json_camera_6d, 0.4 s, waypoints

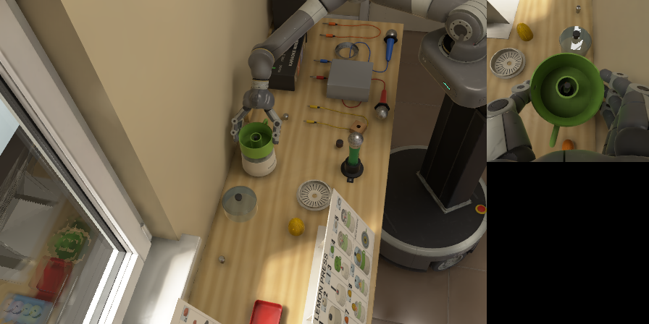R 45 -93 1812, -7 96 27, -97 -13 21, 118, tips 0 -73 176, 30 64 178, 0 68 178, -30 64 178. Base. Camera 1595, -11 -57 -82
{"arm": {"position": [0.045, -0.093, 1.812], "rotation": [-0.234, 0.244, -0.941, -0.970, -0.128, 0.208], "gripper": 0.118, "thumb": [0.000, -0.073, 0.176], "index": [0.030, 0.064, 0.178], "middle": [0.000, 0.068, 0.178], "ring": [-0.030, 0.064, 0.178]}, "base": [0.000, 0.000, 0.000]}

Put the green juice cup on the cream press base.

{"arm": {"position": [0.046, -0.092, 1.814], "rotation": [-0.235, 0.245, -0.941, -0.969, -0.130, 0.208], "gripper": 0.103, "thumb": [0.000, -0.042, 0.176], "index": [0.030, 0.045, 0.178], "middle": [0.000, 0.051, 0.179], "ring": [-0.030, 0.045, 0.178]}, "base": [0.000, 0.000, 0.000]}
